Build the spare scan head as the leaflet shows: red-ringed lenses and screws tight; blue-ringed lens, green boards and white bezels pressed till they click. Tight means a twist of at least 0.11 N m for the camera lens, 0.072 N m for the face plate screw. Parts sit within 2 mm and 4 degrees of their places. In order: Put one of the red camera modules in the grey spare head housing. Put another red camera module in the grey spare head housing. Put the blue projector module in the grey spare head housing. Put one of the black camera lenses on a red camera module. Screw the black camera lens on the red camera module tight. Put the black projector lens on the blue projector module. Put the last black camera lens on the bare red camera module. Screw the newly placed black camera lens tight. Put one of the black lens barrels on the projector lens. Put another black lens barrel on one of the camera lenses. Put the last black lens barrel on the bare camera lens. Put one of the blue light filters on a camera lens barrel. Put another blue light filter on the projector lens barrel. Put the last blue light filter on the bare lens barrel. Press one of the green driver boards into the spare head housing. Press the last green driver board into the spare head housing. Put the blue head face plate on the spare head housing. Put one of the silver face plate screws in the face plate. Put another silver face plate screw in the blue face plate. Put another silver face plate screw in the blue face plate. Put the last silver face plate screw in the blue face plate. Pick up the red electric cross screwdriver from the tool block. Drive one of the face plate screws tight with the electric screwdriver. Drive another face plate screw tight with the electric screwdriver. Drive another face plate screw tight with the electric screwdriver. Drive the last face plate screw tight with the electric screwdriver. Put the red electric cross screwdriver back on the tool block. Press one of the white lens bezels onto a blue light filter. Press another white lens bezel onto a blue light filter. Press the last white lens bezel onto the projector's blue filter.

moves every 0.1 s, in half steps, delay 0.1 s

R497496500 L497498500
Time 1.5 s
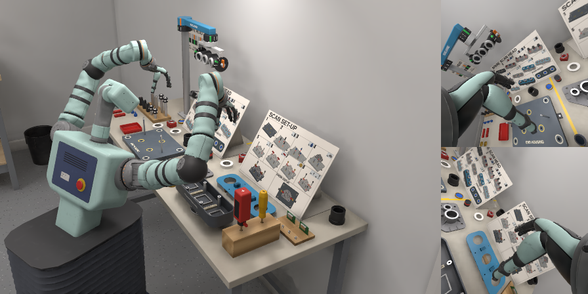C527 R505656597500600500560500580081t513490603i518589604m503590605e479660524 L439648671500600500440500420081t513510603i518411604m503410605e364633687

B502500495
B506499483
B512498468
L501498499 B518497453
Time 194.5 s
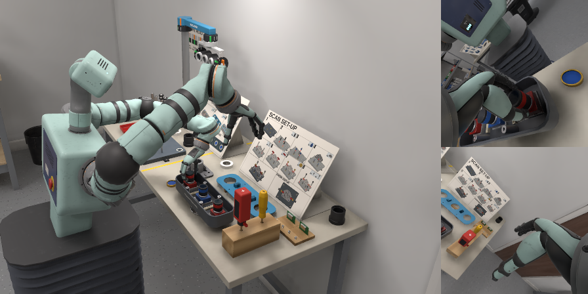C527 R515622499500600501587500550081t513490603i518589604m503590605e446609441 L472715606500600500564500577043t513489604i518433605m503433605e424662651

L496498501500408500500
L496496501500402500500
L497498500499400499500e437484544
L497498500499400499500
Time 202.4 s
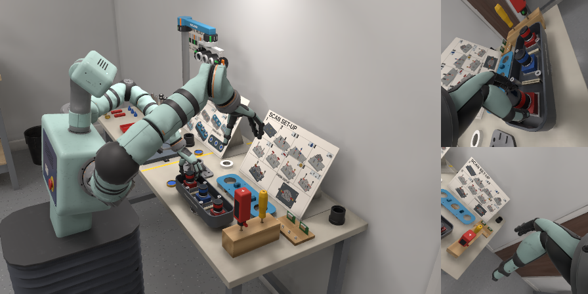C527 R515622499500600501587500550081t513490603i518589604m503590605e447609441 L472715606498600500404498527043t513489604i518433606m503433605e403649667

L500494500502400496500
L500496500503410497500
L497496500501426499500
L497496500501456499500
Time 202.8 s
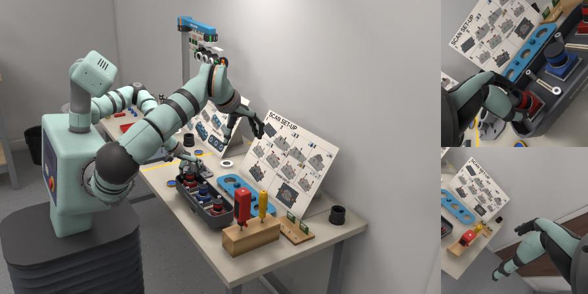C527 R515622499500600501587500550081t513490603i518589604m503590605e447609441 L472715606499600499409499458043t513489604i518433606m503433605e413650660

L497496500
L496496501503498500500
hold
hold
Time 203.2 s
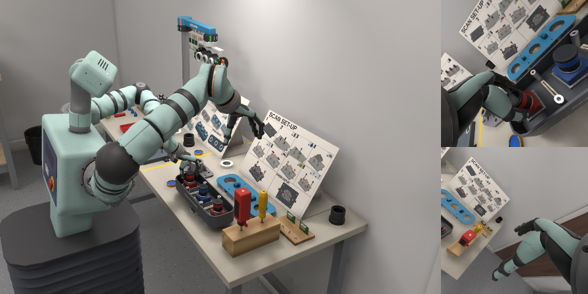C527 R515622499500600501587500550081t513490603i518589604m503590605e447609441 L472715606500600500416500446043t513489604i518433606m503433605e418649657

L500498500t500498500i500503500m500502500
Lt500495500i500505500m500505500
Lt500495500i500505500
Lt500495500i500506500m500504500
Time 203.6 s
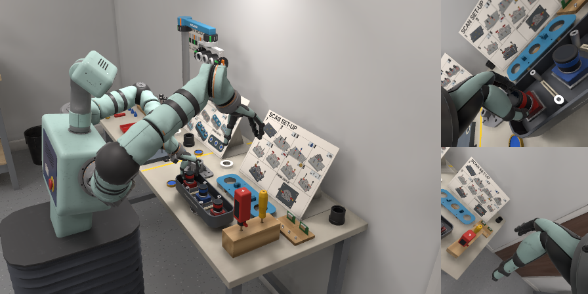C527 R515622499500600501587500550081t513490603i518589604m503590605e447609441 L472715606500600500416500446038t513486604i518436606m503436605e418649657

Lt500496500i500505500m500504500
Lt500496500m500504501
Lt500497499i500503499m500500501
Lt501490498i500508498m500501499
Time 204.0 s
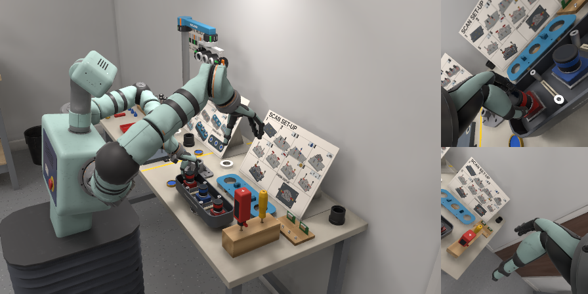C527 R515622499500600501587500550081t513490603i518589604m503590605e447609441 L472715606500600500416500446030t513483605i518440606m503440605e418649657

Lt501483496i500512497m500503498
Lt501481495i500513496m500505498
Lt501480495i499515496m500505499
Li499516496
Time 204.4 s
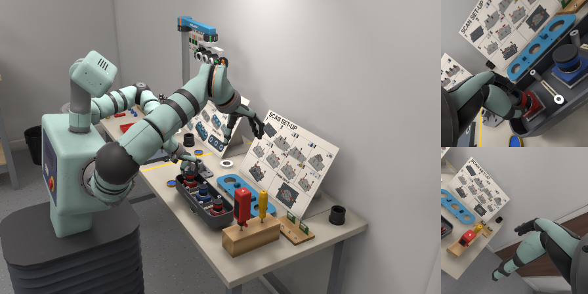C527 R515622499500600501587500550081t513490603i518589604m503590605e447609441 L472715606500600500416500446027t513481604i518441605m503442604e418649657

L497496500500502500500t502481495
L497498500500530500500
L499498499499564499500e453516538
L497498500499584499500t502483496i499513496m500502499
L497500500500596500500t502485496i499512496
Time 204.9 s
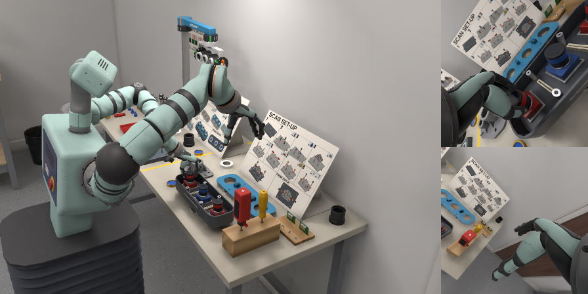C527 R515622499500600501587500550081t513490603i518589604m503590605e447609441 L472715606500600500405500468026t512481604i518442606m503443604e413650661

L497500500500600500500t502486497i499511497
L496498498499600501500
L497498500497596500500t502482495i500514496m501503499
L500498500497590500500t502481495i500515496e500506500
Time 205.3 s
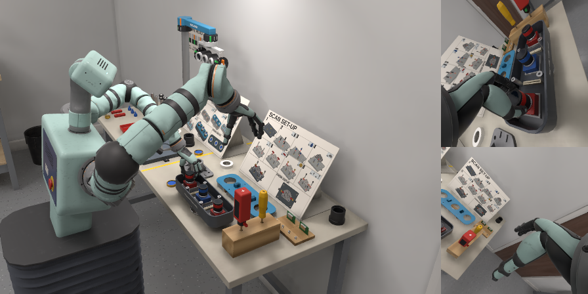C527 R515622499500600501587500550081t513490603i518589604m503590605e447609441 L472715606499600501409498541027t513481604i517441605m503442604e403649667

L499498501497590500500
L497498500497596500500
L497498500497600500500
L497498500499600501500
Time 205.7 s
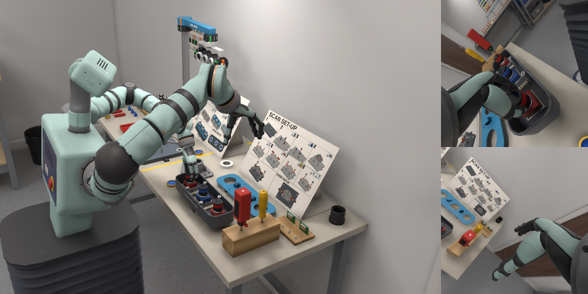C527 R515622499500600501587500550081t513490603i518589604m503590605e447609441 L472715606500600501458499591026t513481604i518441605m504442604e405654666

L497498500499600501500
L497498500500600500500t501483496
L497498500500592500500
L499498501501580501500
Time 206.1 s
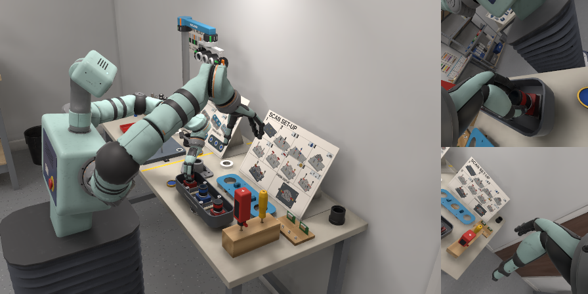C527 R515622499500600501587500550081t513490603i518589604m503590605e446609441 L472715606500600499533501594026t513481604i519441606m504442604e417661657

L499498501503556500500t502484496i499514496
Lt502485496i499513496
Li499513497m500503500
Lt501488497i499512497m500502500
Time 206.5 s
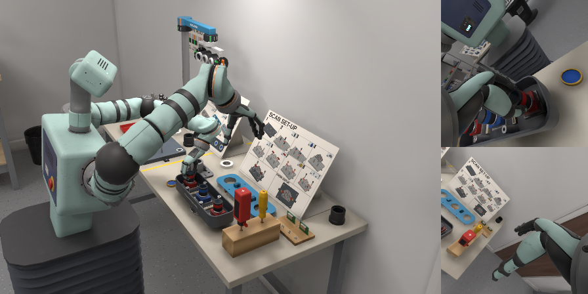C527 R515622499500600501587500550081t513490603i518589604m503590605e446609441 L472715606500600500568500573027t514481604i519441605m504442604e425661650

L497498503500500500500t501491498i499510498m500501500
Lt500496499i499505499
Lt500501500i500501500m500500499
Li500499500m500499500
Lt500501500i500499500m500498500
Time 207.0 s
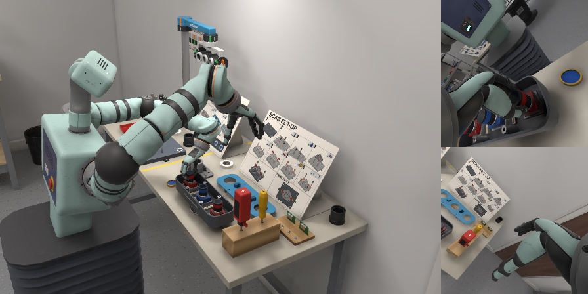C527 R515622499500600501587500550081t513490603i518589604m503590605e446609441 L472715606500600500568500573028t513482604i518440606m503441604e425661650

Lt500502500i500498500m500498500
Lt500503500i500497500m500497500
Lt500506500i500494499m500493500
hold
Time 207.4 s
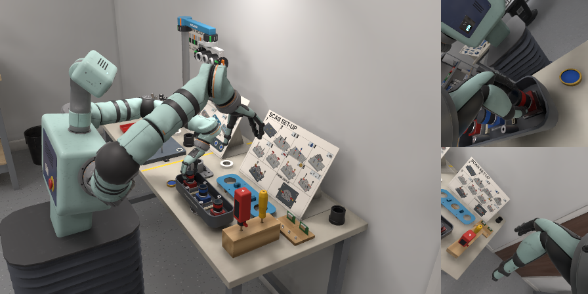C527 R515622499500600501587500550081t513490603i518589604m503590605e446609441 L472715606500600500568500573033t513484604i518437606m503439604e425661650

Li499497499m500496500
Li499499500
hold
hold
L497496500500480500500t499500500
